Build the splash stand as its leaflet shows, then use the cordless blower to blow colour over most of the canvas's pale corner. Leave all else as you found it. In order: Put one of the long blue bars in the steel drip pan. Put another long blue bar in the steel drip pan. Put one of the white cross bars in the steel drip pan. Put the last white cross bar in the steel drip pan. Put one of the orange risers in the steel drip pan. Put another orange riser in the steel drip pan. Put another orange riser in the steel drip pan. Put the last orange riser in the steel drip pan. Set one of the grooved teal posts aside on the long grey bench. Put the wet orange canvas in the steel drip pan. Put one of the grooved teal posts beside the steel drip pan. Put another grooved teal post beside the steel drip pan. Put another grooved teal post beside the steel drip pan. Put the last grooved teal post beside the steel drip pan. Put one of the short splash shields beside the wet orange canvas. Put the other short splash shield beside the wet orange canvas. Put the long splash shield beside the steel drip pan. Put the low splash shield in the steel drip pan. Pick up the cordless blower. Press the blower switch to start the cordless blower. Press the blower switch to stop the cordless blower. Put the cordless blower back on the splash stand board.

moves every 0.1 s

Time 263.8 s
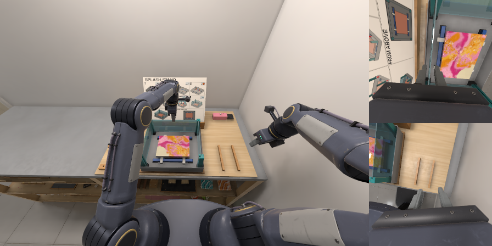C547 R584623331494597525597500525040e562534249 L485642392500600500498500400020e463565319 E500547

L489450498500495500500
L483454497500489500510
L476466496500484500500
L472476496500482500500
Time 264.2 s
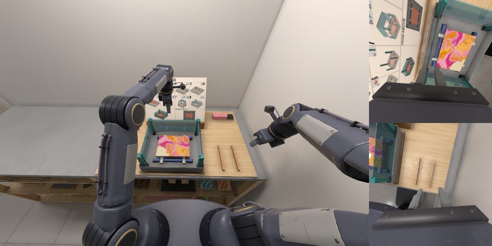C547 R584623331494597525597500525040e562534249 L477625391500600500515500401020e460560315 E500547

L469484495500481500500
L469488495500481500500
L468492495500480500500
L468495495500481500500
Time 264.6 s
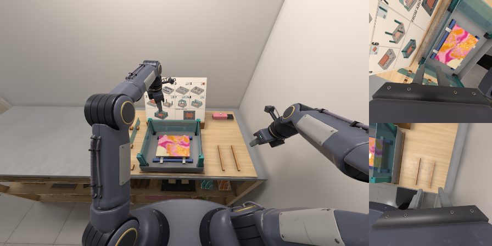C547 R584623331494597525597500525040e562534249 L464620389500600500542500409030e455556312 E500547

L467499495500481500500
L467502495500480500500
L469506496500480500500
L468508496500481500500
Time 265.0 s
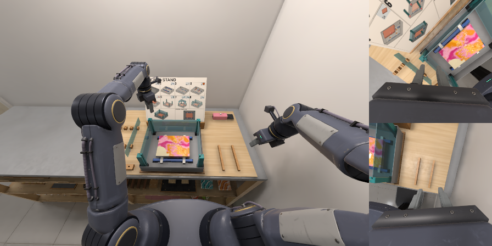C547 R584623331494597525597500525040e562534249 L451622388500600500566500425030e450555310 E500547

L469512495500481500500
L468516495500481500500
L468520495500481500500
L468523495500481500500
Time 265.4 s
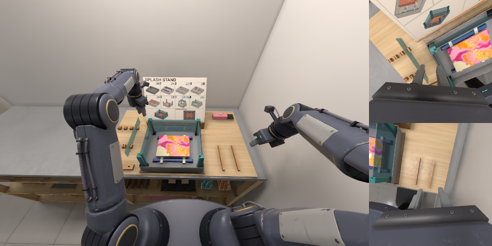C547 R584623331494597525597500525040e562534249 L440628387500600500582500443030e445555310 E500547

L467528495500480500500e495506506
L467532495500480500500e495508508
L468535496500481500500
L470535496501481501500
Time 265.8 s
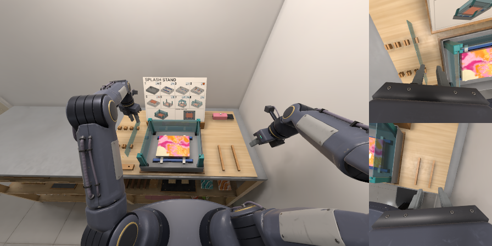C547 R584623331494597525597500525040e562534249 L424643385500600500596500472030e442558313 E500547

L471536495501482501500
L473536495500482500500
L477531496500486500500
L483522498501490500500
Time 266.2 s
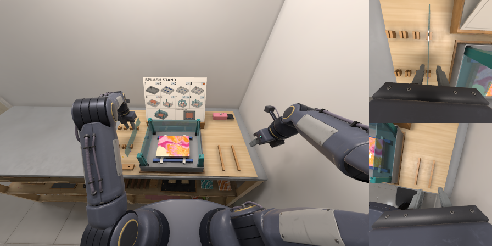C547 R584623331494597525597500525040e562534249 L414657384500600500600500494030e439563317 E500547

L491512498500494500500
hold
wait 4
L501499499
hold
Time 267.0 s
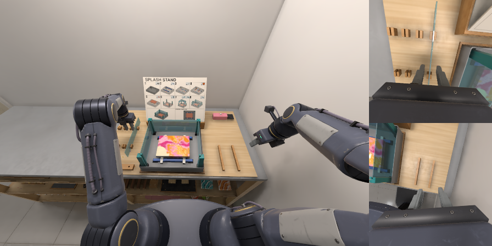C547 R584623331494597525597500525040e562534249 L413659384500600500600500498030e438565318 E500547

L501499499
hold
hold
L500509499
L500520499
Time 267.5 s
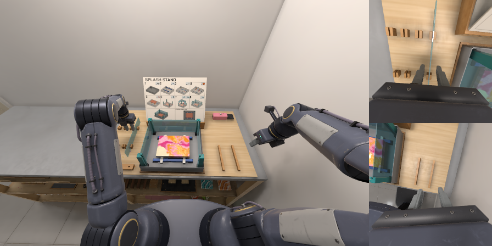C547 R584623331494597525597500525040e562534249 L413662384500600500600500498030e438565319 E500547

L500527499
L500527499
L500523499
L500516499
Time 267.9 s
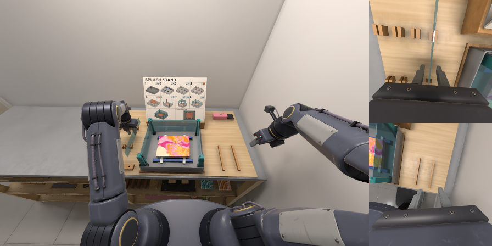C547 R584623331494597525597500525040e562534249 L413672384500600499600500498030e437570322 E500547

L500513499
L500512500501500500470
L500508500
L500503499
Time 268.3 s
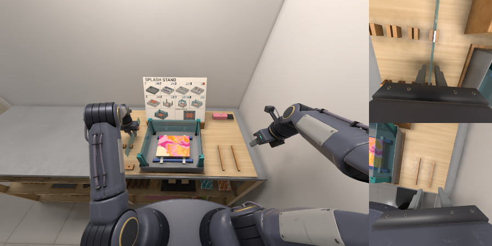C547 R584623331494597525597500525040e562534249 L413677384500600500600500498022e437573324 E500547

hold
hold
hold
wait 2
L501487499
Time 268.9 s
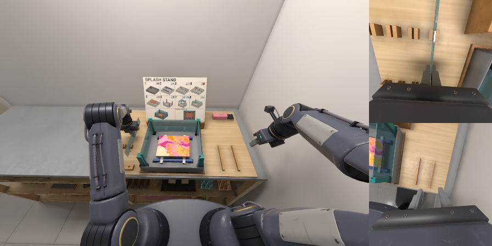C547 R584623331494597525597500525040e562534249 L413677384500600500600500498002e437573324 E500547

L501473499
L500458499
L501451498
L503445497
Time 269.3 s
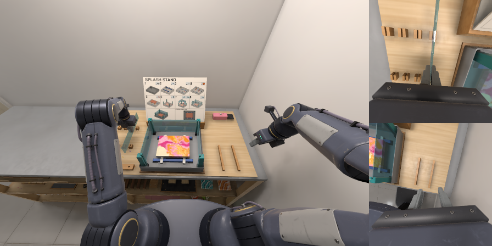C547 R584623331494597525597500525040e562534249 L413662384500600500600500498002e437565319 E500547

L506446494500501500500e508478482
L512448490500507500500
L519452485500513500500
L524458480499517500500
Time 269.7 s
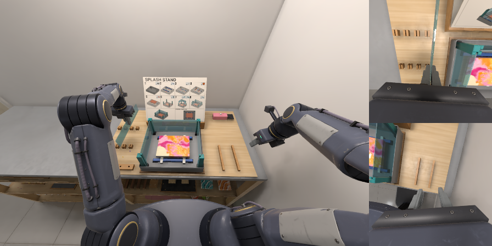C547 R584623331494597525597500525040e562534249 L418640380500600501599500489002e440555309 E500547

L528463477499519500500
L529470476500519500500
L530473476500519500500
L530476476500519500500
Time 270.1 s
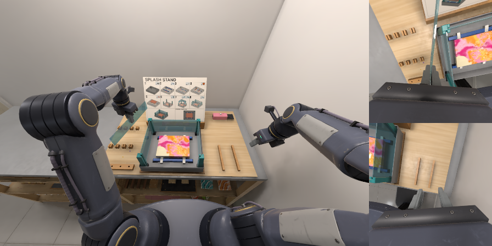C547 R584623331494597525597500525040e562534249 L430627371500600501592500462002e441545296 E500547

L531479475500519500500
L530483475499519500500
L530486476499519500500
L530490476500519500500
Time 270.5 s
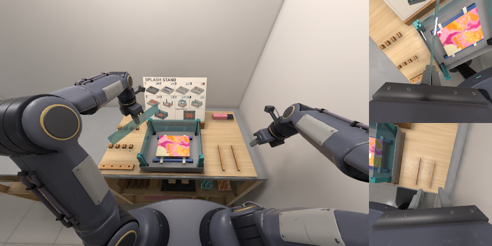C547 R584623331494597525597500525040e562534249 L442620361500600500578500438002e440540285 E500547

L531493475500519500500
L530496476500519500500
L530499476500519499500
L529503476500518499500
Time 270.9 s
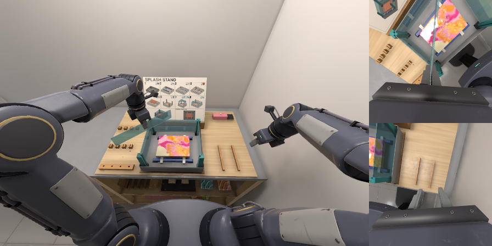C547 R584623331494597525597500525040e562534249 L455618351500600501558501419002e438538277 E500547

L531506474499519500500
L531511474500519500500
L533516473500519500500
L531518475500519500500
